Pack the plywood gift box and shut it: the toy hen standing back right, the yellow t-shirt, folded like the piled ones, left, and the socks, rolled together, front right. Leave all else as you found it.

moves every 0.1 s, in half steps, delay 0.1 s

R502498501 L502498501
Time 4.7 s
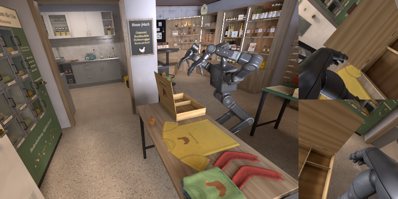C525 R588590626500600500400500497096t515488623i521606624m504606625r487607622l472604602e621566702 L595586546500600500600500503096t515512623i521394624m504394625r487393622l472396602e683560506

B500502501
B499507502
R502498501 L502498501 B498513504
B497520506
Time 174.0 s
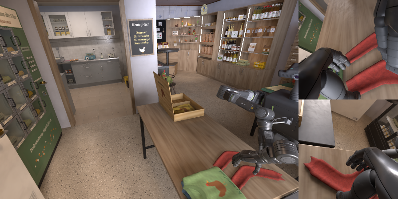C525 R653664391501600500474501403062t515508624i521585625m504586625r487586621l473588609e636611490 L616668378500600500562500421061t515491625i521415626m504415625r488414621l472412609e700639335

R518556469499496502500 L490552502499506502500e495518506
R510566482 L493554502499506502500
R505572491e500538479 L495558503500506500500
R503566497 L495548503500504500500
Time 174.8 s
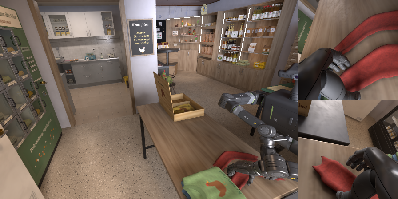C525 R656685385500600500476500403062t515508624i521585625m504586625r487586621l473588609e636622483 L614685378500600500557500418061t515491625i521415626m504415625r488414621l472412609e699645337

hold
R502498501
hold
R502500501 L502498504
R500502503 L502500504
R500504503 L502502501
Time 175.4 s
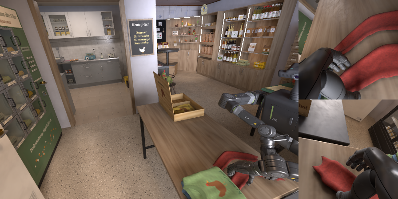C525 R656685385500600500476500403062t515508624i521585625m504586625r487586621l473588609e636622483 L614685378500600500557500418061t515491625i521415626m504415625r488414621l472412609e699645337

R500504503 L502504501
R502502501 L502502501
R502502501 L502502501
R503502503 L502502501
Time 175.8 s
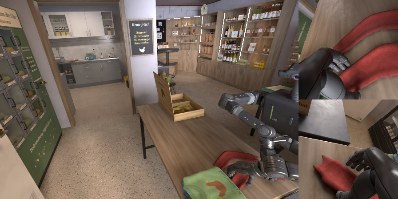C525 R656686385500600500476500403062t515508624i521585625m504586625r487586621l473588609e636623482 L614686378500600500557500418061t515491625i521415626m504415625r488414621l472412609e699646337

hold
R500500503
hold
hold
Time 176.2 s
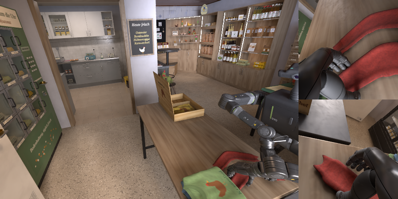C525 R656687385500600500476500403062t515508624i521585625m504586625r487586621l473588609e636623483 L614686378500600500557500418061t515491625i521415626m504415625r488414621l472412609e699646337

hold
Rt500506500i500495500m500495500r500495500l500494500 Lt500497500i500504500m500505500r500505500l500505500
hold
R503498503i500495500m500495500r500495500l500495500 Li500504500m500505500r500505500l500504500
Rt500504500i500495500m500495500r500495500l500495500 Lt500497500i500505500m500505500r500505500l500504500
R502500501t500504500i500495500m500495500r500495500l500494500 Lt500497500i500505500m500505500r500505500l500505500
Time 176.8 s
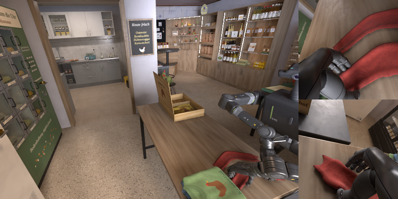C525 R656687385500600500475500403051t515514624i521579625m504580625r488581621l473582609e636623483 L614686378500600500557500418054t515488625i521419626m504420625r488419621l472417609e699646337

R502502501t500504500i500495500m500495500r500495500 L502500504t500497500i500505500m500505500r500505500
R502504501t500504500i500496500m499495500r500495500l500495500 L500502503t500496500i500506500m500505500r500505500l500505500
Rt500504500i500496500m499495500r500495500l500495500 L500504503t500496500i500506500m500505500r500505500l500505500
R502504504t500504500i500496500m500495500r500495500l500495500 L502502501t500495500i500506500m500505500r500505500l500505500
